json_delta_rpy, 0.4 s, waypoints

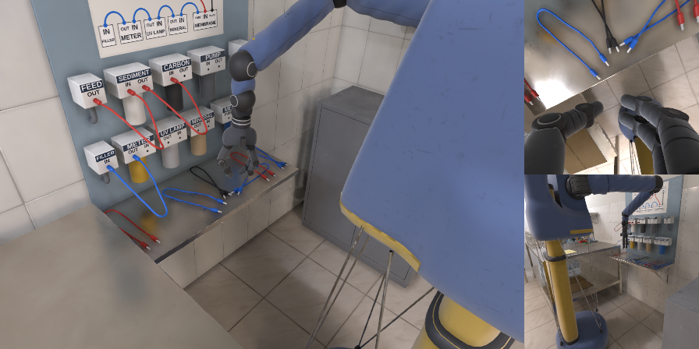R 635 40 956, 1 8 -100, -45 -89 -7, 25, tips 0 -24 176, 15 23 178, -15 23 178. Base. Camera -124 678 1644, 58 -58 -57, -69 -73 4

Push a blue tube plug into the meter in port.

{"arm": {"position": {"x": 38.0, "y": 32.4, "z": -102.1}, "rotation": {"roll": -2.2, "pitch": -2.2, "yaw": 35.6}, "thumb": {"thumb_x": 0.0, "thumb_y": 0.1, "thumb_z": 0.2}, "index": {"index_x": 0.0, "index_y": -0.1, "index_z": 0.1}, "middle": {"middle_x": 0.0, "middle_y": 0.4, "middle_z": 0.1}}, "base": {"forward": 0.0, "left": 0.1, "turn_left": 0.0}}
